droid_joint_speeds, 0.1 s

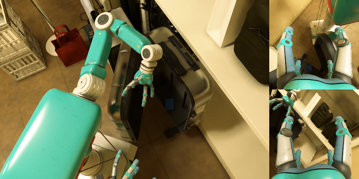R joints 68 22 -14 137 57 -71 114, 403 20 941, 32 95 -7, 95 -32 -5, 126, tips 0 -73 123, 72 0 123, 0 72 123, -72 0 123. L joints 135 128 -110 132 -40 84 -114, 283 333 791, -15 -61 -78, -77 -42 48, 126, tips 0 73 123, 73 0 123, 0 -73 123, -72 0 123. Torso joints 145. Camera 512 -45 1724, -24 38 -89, 93 34 -11

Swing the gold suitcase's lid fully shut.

[0.00, 0.00, 0.00, 0.00, 0.00, 0.00, 0.00, 0.00, 0.000, 0.000, 0.000, 0.000, 0.000, 0.000, 0.000, 0.000, 0.000, 0.000, 0.000, 0.000, -0.03, 0.33, -0.12, 0.16, 0.33, 0.18, -0.61, 0.00, 0.000, 0.000, 0.000, 0.000, 0.000, 0.000, 0.000, 0.000, 0.000, 0.000, 0.000, 0.000, 0.000]
